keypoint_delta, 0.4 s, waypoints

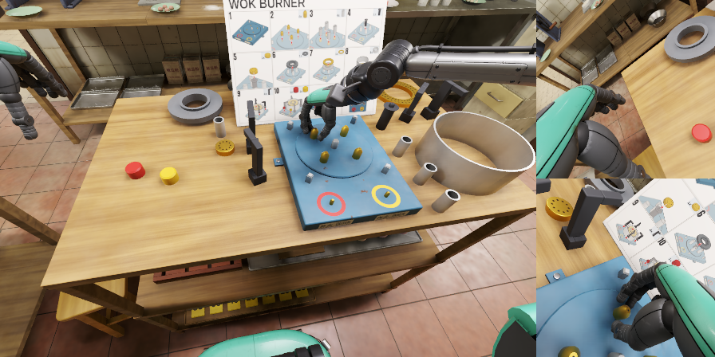R 124 365 441, 1 100 -2, -63 2 77, 24, tips 15 28 124, 23 67 126, 6 67 126, -10 41 66, -22 39 59. L -374 242 336, 0 100 0, 18 0 -98, 96, tips 15 12 123, 21 -106 124, 4 -106 125, -13 -107 122, -28 -104 102. Base. Head -10 42. Camera 421, 2 78 63, 100 -3 0

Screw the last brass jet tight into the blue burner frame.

R501500502518501524478499476t500500500i501500500m500500500r500500500l500500500 L500500500498500500501500501 B500499500
